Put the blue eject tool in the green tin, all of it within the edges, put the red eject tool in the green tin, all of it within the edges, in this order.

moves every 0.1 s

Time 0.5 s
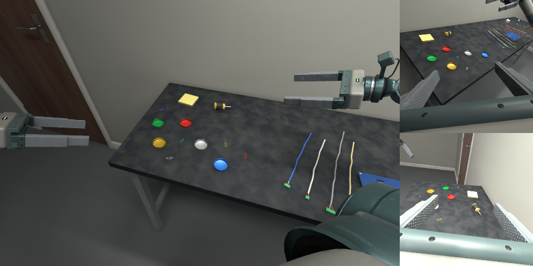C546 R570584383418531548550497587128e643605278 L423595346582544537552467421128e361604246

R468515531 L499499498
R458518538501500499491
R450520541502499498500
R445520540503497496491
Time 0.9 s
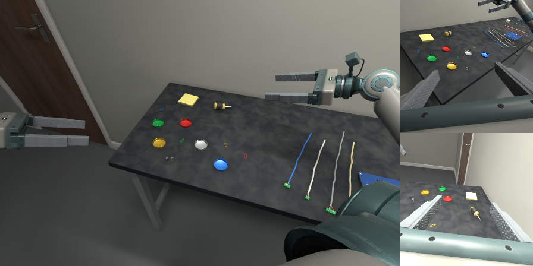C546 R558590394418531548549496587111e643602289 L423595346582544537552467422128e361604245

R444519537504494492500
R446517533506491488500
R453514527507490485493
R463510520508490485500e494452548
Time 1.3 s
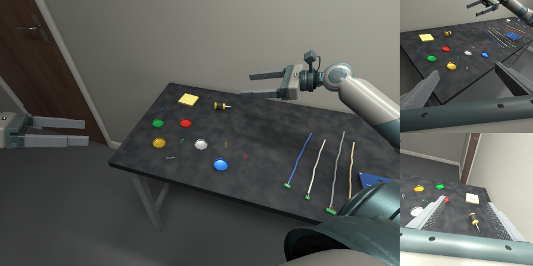C546 R541596406417537542540487591095e641590307 L423595346582544537552467422128e361604245

R472507514507490486500e493457540
R477506510507491487493e489472534
R479505510507491487500e481494532
R477505510507490487500e472515532
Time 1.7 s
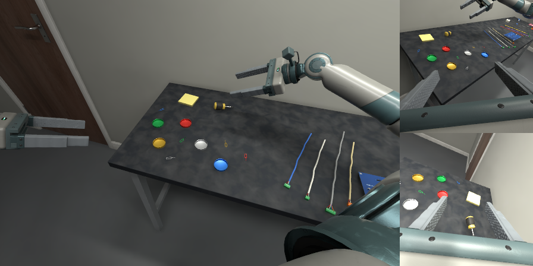C546 R533599410419546537529476593088e638580319 L423595346582544537552467422128e361604245

R474505511507489486493e464524535
R470506512508488484500e457524540
R466507512509487482492
R463507513509486481500
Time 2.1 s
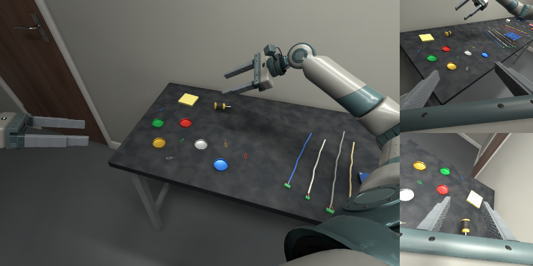C546 R525601414423555531512465593073e626587330 L423595346582544537553467422128e361604245

R462507513509485481493
R462507512510485480500 L500499499
R462507511510485480494
R462508511510485480500
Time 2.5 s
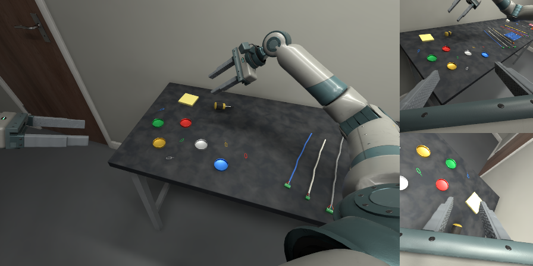C546 R511604419433570524485455588060e610589344 L423595346582544537552467422128e361604245

R462508510510486481494
R462509510510486481500
R462509509510485481494
R462510509510485481500 L500499498
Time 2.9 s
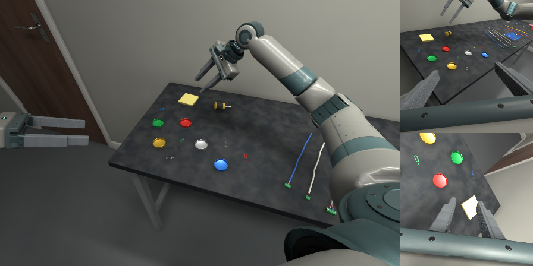C546 R501607422443579522464452580048e593587354 L423595346582544537552467422128e361604245

R462510509510485480495
R462511508510486480500
R462512508510486480496
R462513507510485481500
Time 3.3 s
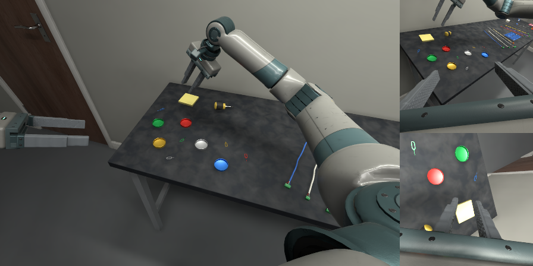C546 R487612426460589523439455565039e576583361 L423595345582544537552467421128e361604245

R463514507510485481497
R463516507510485481500
R464517507510485481500
R465519506510485481500
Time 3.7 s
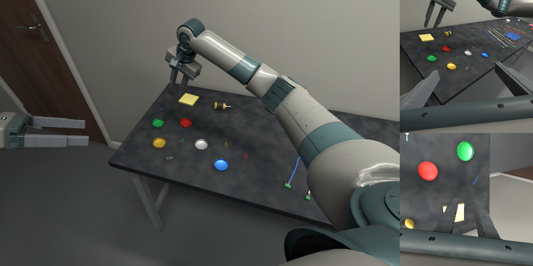C546 R475617429475593527420464549036e559580364 L423595345582544537552467421128e361604245

R467521505510486481500
R468523505510486481500
R470526505510485481500
R473528505510485481500
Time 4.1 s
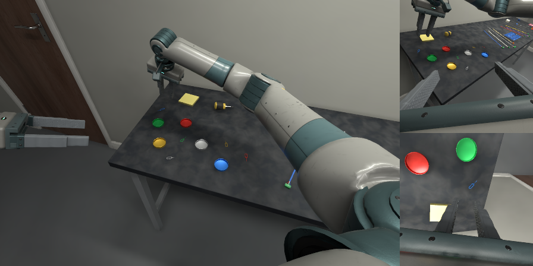C546 R464625431490594534407479531036e543578365 L424595345582544537552467421128e361604245

R478530505510486482500e457500494
R483528504509487484500
R488523504508489487500
R493517502506492490500
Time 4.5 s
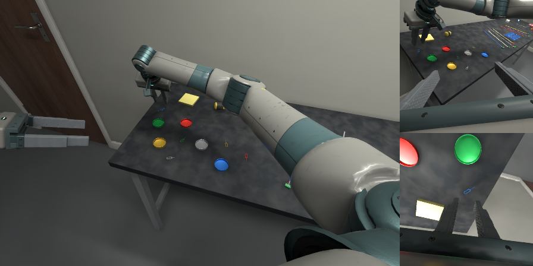C546 R458634433502591542401495516036e532578363 L424595345582543537552467421128e362604245

R497511501504495494500
hold
hold
hold
